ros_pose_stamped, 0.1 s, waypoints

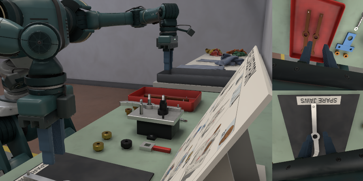R 410 -348 71, -1 1 -100, -21 98 1, 27. L 451 266 153, 1 0 -100, -1 -100 0, 27. Base. Camera 727 -672 294, -40 89 -24, 92 40 -2
right_pose: {position: {x: 0.4103, y: -0.3476, z: 0.0710}, orientation: {x: 0.104, y: -0.995, z: -0.007, w: 0.004}}
right_gripper: {position: 0.0274}
left_pose: {position: {x: 0.4512, y: 0.2662, z: 0.1529}, orientation: {x: 1.000, y: -0.004, z: 0.004, w: 0.002}}
left_gripper: {position: 0.0274}
base: {forward: 0.0000, left: 0.0000, turn_left: 0.000}

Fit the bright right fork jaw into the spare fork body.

right_pose: {position: {x: 0.4097, y: -0.3510, z: 0.0508}, orientation: {x: -0.009, y: -1.000, z: -0.005, w: 0.004}}
left_pose: {position: {x: 0.4516, y: 0.2662, z: 0.1523}, orientation: {x: 1.000, y: -0.002, z: -0.002, w: 0.000}}
base: {forward: -0.0006, left: -0.0005, turn_left: 0.000}
